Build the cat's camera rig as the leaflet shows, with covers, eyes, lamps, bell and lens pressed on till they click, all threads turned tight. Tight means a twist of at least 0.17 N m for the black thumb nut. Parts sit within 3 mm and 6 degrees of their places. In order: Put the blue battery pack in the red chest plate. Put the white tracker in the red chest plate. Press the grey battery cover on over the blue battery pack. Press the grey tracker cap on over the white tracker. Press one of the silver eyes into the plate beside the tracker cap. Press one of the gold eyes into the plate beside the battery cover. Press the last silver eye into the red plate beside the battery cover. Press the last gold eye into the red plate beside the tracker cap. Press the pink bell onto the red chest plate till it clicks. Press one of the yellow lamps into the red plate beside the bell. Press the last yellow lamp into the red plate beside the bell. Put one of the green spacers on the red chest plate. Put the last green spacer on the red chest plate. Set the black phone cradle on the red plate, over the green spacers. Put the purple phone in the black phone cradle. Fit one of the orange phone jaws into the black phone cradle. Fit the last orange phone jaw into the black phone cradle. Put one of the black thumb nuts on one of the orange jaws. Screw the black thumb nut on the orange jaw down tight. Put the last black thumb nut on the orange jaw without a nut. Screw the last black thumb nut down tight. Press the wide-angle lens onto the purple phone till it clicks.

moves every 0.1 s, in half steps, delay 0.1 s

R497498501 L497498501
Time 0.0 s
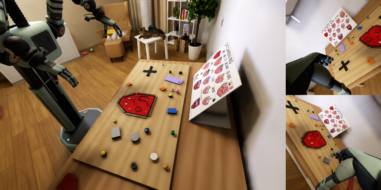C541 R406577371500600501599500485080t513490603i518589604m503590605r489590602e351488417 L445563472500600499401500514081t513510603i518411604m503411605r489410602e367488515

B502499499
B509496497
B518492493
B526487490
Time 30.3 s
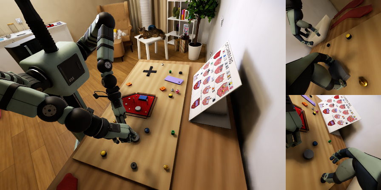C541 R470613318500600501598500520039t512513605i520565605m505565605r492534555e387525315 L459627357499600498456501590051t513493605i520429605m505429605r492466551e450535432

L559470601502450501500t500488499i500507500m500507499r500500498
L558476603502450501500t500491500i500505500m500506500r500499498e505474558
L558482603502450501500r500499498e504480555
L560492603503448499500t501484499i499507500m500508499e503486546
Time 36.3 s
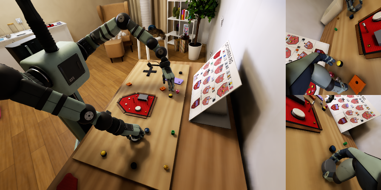C541 R476638335499600501598500518034t513517604i520563605m505563605r492534552e406537319 L526628416500600499463500593065t512500604i520422605m505422605r492467556e465545475

Rt501514497i499492499m501491498r500500498 L533502509500522500500
Rt500511498i499494499m501493499r500500498 L520504508500516500500
Rt500510498r500500498
Rt500512498r500501498 L500498500
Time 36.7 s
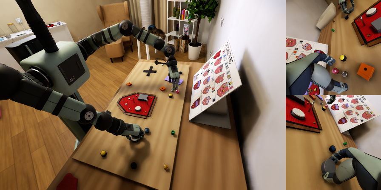C541 R476638335499600501598500518035t512515604i520563605m506563605r492534549e406536319 L533629418499600500477500597065t512500604i520422605m505422605r492467556e468554471

Rt501515497i499492499m500491498 L498498499
Rt501519496i499491498m499490497
Rt501520496i499490498m499489497r500501499
Rm500490497 L497498501
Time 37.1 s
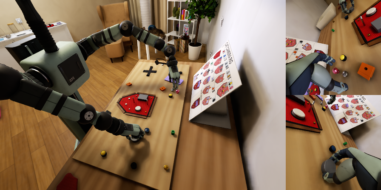C541 R476638335499600501598500518035t512515604i520562605m505563605r492535548e406536319 L533629418499600500477500597065t512500604i520422605m505422605r492467556e469555471

hold
R498500499
hold
Rt502518496i499492498r500501500
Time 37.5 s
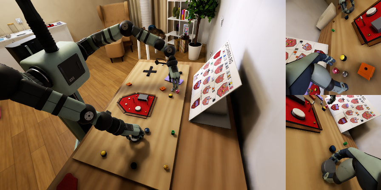C541 R476638335499600501598500518035t512515604i520562605m505563605r492536547e406537319 L533628418499600500477500597065t512500604i520422605m505422605r492467556e469554471

hold
hold
Li499499500m500501500
Lt500503500i498496500m499512498
Lt500506500i495493500m499527486
